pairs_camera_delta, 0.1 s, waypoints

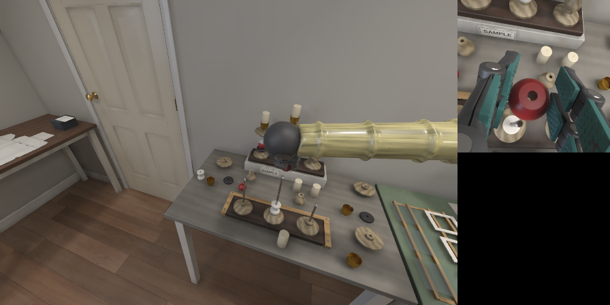R 203 29 642, 34 25 91, 87 29 -41, 39. Base. Camera 695, 0 -82 -58

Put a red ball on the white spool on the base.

position x=-9 y=+13 z=-10 rotation rx=+0.0 ry=+0.0 rz=-0.1 grip=-9 | base forward=+0 left=+0 turn_left=+0.1
